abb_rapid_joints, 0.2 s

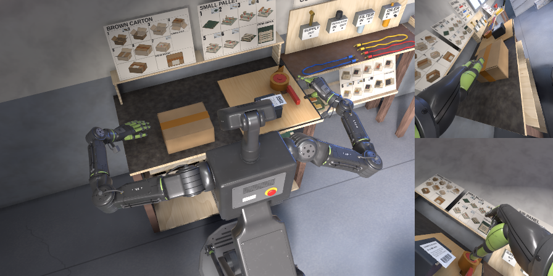R joints -34 57 40 104 -24 32 92, 444 -447 242, 79 36 -49, 45 20 87, 69, tips 15 -12 123, 16 101 125, 6 43 74, -10 40 67, -21 39 60. L joints 39 76 -33 86 123 -71 -65, 455 386 164, 11 -21 -97, -44 87 -23, 29, tips 56 -104 74, 27 -143 97, 4 -153 102, -18 -145 97, -40 -124 85. Torso joints 362. Base. Camera -690 320 1481, 62 -15 -77, -31 -95 -6
T_ROB_R: MoveAbsJ [-33.9,57.4,40.3,103.6,-23.6,32.4,92.5], vmax, fine, tool0;
T_ROB_R: g_MoveTo 69.4;
T_ROB_R: Set_thumb [15.1,-12.1,123.0];
T_ROB_R: Set_index [15.6,101.2,125.2];
T_ROB_R: Set_middle [6.1,43.4,74.3];
T_ROB_R: Set_ring [-10.1,40.3,66.5];
T_ROB_R: Set_little [-21.0,39.5,59.6];
T_ROB_L: MoveAbsJ [39.2,76.1,-33.1,86.3,123.2,-70.7,-64.9], vmax, fine, tool0;
T_ROB_L: g_MoveTo 29.3;
T_ROB_L: Set_thumb [56.0,-103.9,74.1];
T_ROB_L: Set_index [26.7,-143.3,96.7];
T_ROB_L: Set_middle [4.2,-153.1,101.7];
T_ROB_L: Set_ring [-17.5,-144.8,96.9];
T_ROB_L: Set_little [-39.8,-123.5,84.7];
Set_torso [361.6];
Set_base [0.0,0.0,0.0];

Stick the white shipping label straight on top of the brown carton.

T_ROB_R: MoveAbsJ [-31.3,55.5,36.4,102.3,-23.7,33.3,89.4], vmax, fine, tool0;
T_ROB_R: g_MoveTo 55.3;
T_ROB_R: Set_thumb [15.1,-1.6,124.0];
T_ROB_R: Set_index [14.6,90.7,125.2];
T_ROB_R: Set_middle [6.2,43.4,74.2];
T_ROB_R: Set_ring [-10.2,40.6,66.4];
T_ROB_R: Set_little [-21.6,39.4,59.5];
T_ROB_L: g_MoveTo 29.2;
T_ROB_L: Set_thumb [55.4,-103.5,74.1];
T_ROB_L: Set_index [27.0,-142.8,97.2];
T_ROB_L: Set_middle [4.1,-153.3,102.4];
T_ROB_L: Set_ring [-17.5,-145.2,96.6];
